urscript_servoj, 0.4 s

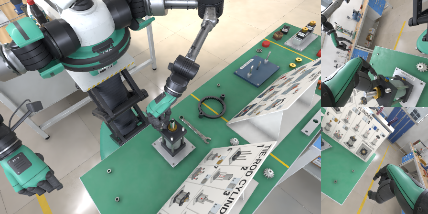R joints 109 102 -90 129 81 -67 25, 417 -365 210, -2 0 -100, 100 8 -2, 21, tips 15 22 124, 15 72 125, 6 43 74, -10 40 67, -22 39 60. L joints 103 39 -98 106 113 -46 -66, 462 -25 151, 34 -16 -93, 43 90 0, 1, tips 16 -36 124, 16 -59 125, 6 -45 63, -10 -42 56, -22 -42 51. Torso joints 235. Base. Camera 756 -223 733, -50 34 -80, 65 76 -8
servoj([1.9049, 1.7784, -1.5665, 2.2550, 1.4145, -1.1712, 0.4339]) # right
rq_move(199) # right
set_thumb([0.015, 0.022, 0.124]) # right
set_index([0.015, 0.072, 0.125]) # right
set_middle([0.006, 0.043, 0.074]) # right
set_ring([-0.010, 0.040, 0.067]) # right
set_little([-0.022, 0.039, 0.060]) # right
servoj([1.7946, 0.6797, -1.7107, 1.8443, 1.9750, -0.8083, -1.1512]) # left
rq_move(252) # left
set_thumb([0.016, -0.036, 0.124]) # left
set_index([0.016, -0.059, 0.125]) # left
set_middle([0.006, -0.045, 0.063]) # left
set_ring([-0.010, -0.042, 0.056]) # left
set_little([-0.022, -0.042, 0.051]) # left
set_torso([0.235])
set_base([0.000, 0.000, 0.0000])

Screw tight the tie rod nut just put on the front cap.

servoj([1.9044, 1.7795, -1.5672, 2.2542, 1.4152, -1.1699, 0.4321]) # right
set_index([0.015, 0.072, 0.126]) # right
set_middle([0.006, 0.044, 0.074]) # right
set_little([-0.021, 0.039, 0.059]) # right
servoj([1.8146, 0.6802, -1.7277, 1.8618, 1.9345, -0.7784, -1.0654]) # left
rq_move(255) # left
set_thumb([0.016, -0.039, 0.123]) # left
set_index([0.016, -0.057, 0.124]) # left
